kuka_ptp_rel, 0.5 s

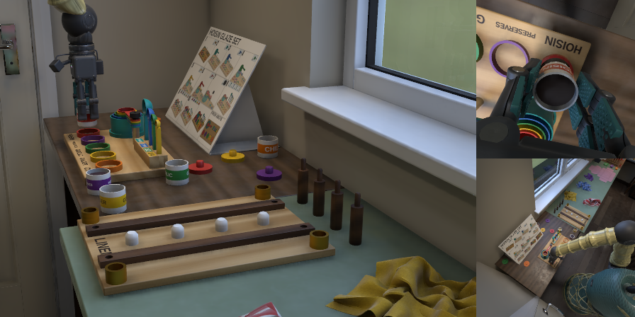R joints 155 -8 15 121 0 -33 26, 597 -58 89, 0 0 -100, 16 99 0, 48. Torso joints 504. Base. Camera 89 -1734 497, 47 83 -30, 87 -50 0

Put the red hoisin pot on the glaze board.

PTP_REL {A1 -2.48, A2 -0.59, A3 -0.41, A4 0.30, A5 -0.03, A6 2.85, A7 -0.08}
GRIP(41.8)
